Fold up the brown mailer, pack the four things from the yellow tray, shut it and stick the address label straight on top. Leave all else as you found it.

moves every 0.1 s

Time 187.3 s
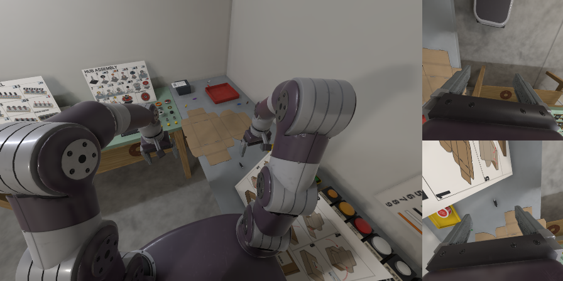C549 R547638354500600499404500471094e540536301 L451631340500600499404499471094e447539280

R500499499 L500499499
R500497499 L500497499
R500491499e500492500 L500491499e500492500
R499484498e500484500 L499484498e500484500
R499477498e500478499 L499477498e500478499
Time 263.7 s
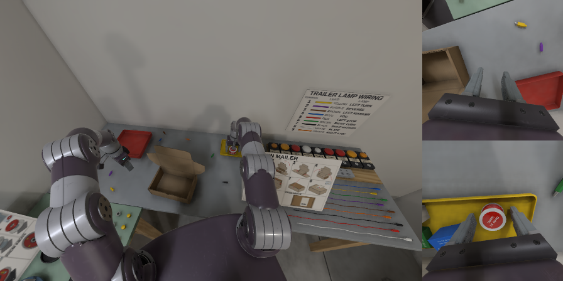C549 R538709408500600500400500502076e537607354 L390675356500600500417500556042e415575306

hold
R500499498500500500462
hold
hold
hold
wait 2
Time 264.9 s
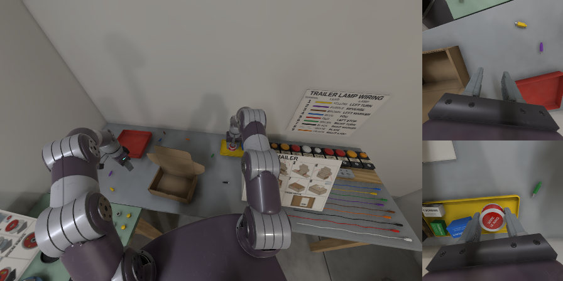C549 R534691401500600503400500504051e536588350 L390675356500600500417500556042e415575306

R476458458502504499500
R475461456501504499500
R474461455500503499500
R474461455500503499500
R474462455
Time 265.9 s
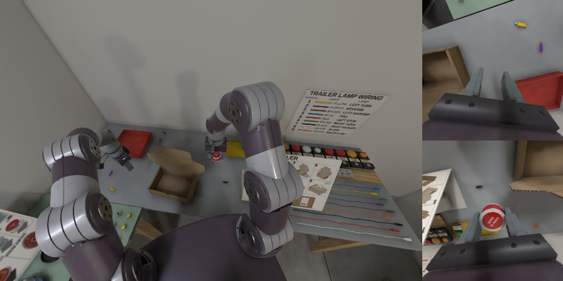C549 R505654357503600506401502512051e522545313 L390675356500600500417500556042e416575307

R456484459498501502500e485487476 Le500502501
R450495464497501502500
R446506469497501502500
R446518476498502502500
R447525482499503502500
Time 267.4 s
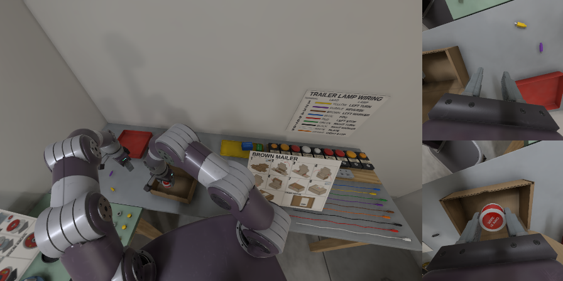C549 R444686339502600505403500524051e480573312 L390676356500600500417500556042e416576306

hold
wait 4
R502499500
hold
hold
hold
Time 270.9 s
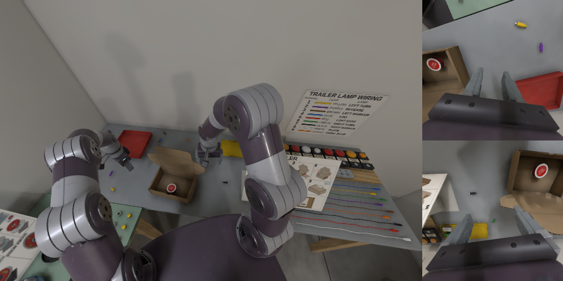C549 R498655351499600506400500499090e519543308 L390676356500600500417500556042e415576307

R548502545501499500500
R545510546
R543515547501499500500
R542519546
R543522545
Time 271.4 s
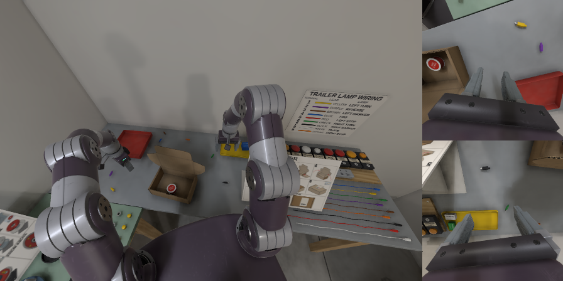C549 R523662377498600506400498497090e529551324 L390676356500600500417500556042e416576306

R543525542502499499500
R544526541
R544527540
R545528539502500499500
R546528538
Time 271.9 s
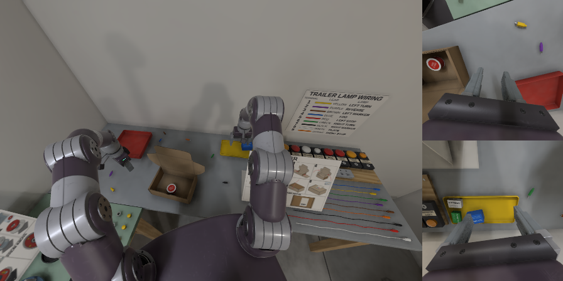C549 R543675396498600507400498496090e541569340 L390676356500600500417500556042e415576306

R546528536502500498500
R543526534
R538523529
R527515520502500499500
R515508511
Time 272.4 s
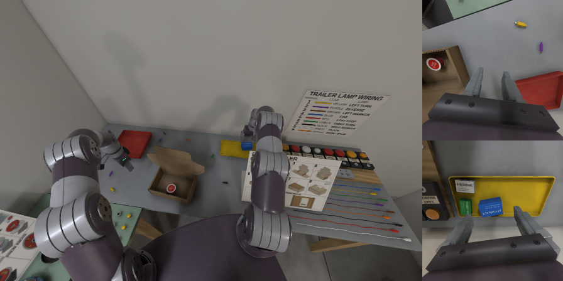C549 R562687411499600507400499495090e551591349 L390676356500600500417500556042e415576306

R506502504
hold
hold
R500499500
hold
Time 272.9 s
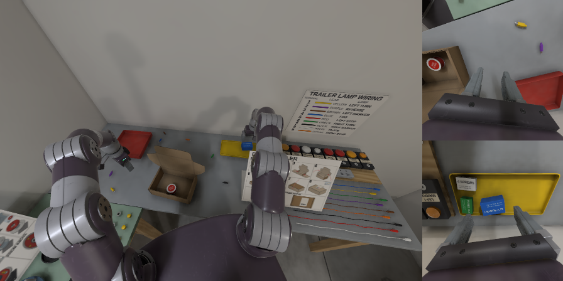C549 R564688413500600508400500495090e552593350 L390676356500600500417500556042e415576306

R500499499
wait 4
R499499498
R498499498
hold
hold
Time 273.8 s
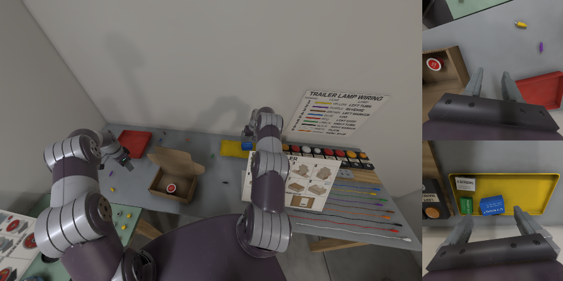C549 R563688413500600509400500495090e552593350 L390676356500600500417500556042e415576306

hold
R500516500
R500532501
R500536502
R500528502
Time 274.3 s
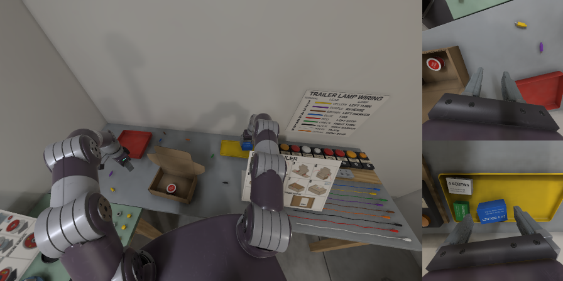C549 R563700413500600508400500496090e552602351 L390676356500600500417500556042e415576306

R500524501
R500521501
R500513500
hold
hold
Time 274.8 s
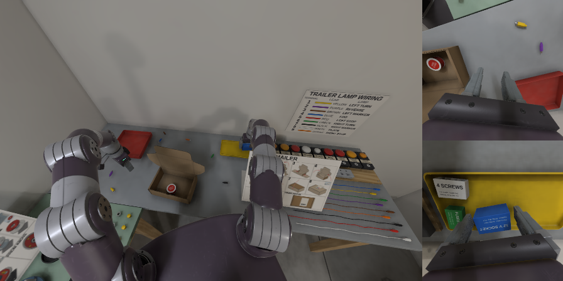C549 R563707414500600508400500496090e552611352 L390676356500600500417500556042e415576306

R499498499501500500466
hold
hold
hold
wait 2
R500480498
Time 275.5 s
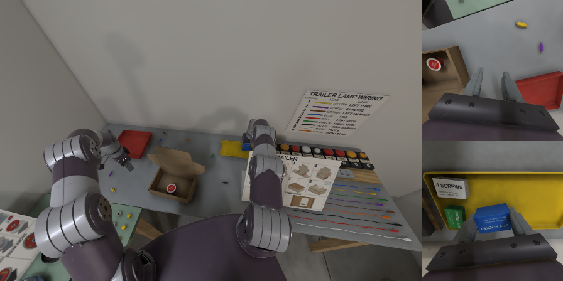C549 R563707414500600509400500495068e552611352 L390676356500600500417500556042e415576306

R498462496
R489451488499499500500
R478455476497497499500
R470455468496496499500
R465458463496496499500
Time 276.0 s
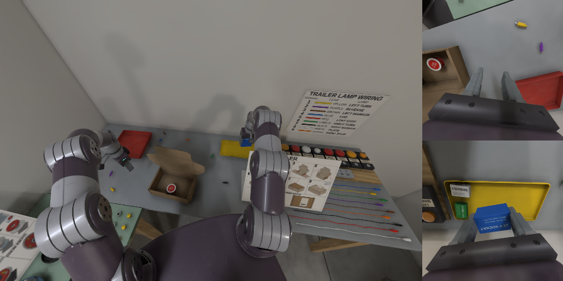C549 R558689408500600508400501493068e547586348 L390676356500600500417500556042e415576306

R463461461496495499500
R462463459497495499500
R462466458497495500500
R461466457498495500500
R460468457498494500500
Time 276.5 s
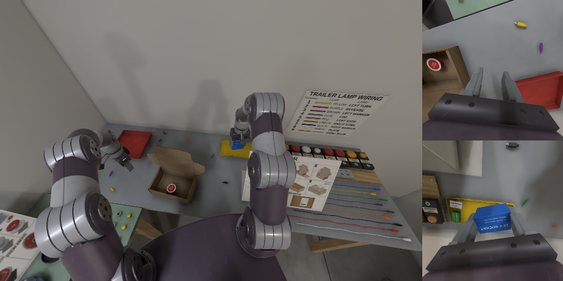C549 R539670389502600504401503485068e536561334 L390676356500600500417500556042e415576306

R459469457499493500500
R459471456499492500500
R458474456500491500500e482471466 Le500502501
R457476456501489501500
R456479456501487501500
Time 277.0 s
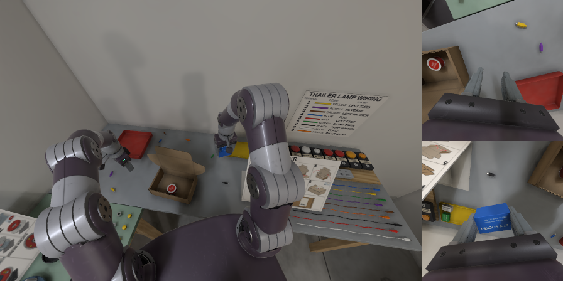C549 R516655366502600506405504469068e526546316 L390677356500600500417500556042e416577306

R454483456501484501500
R452486457501482501500
R450493460501479501500
R448499463501476502500
R445507468500473502500
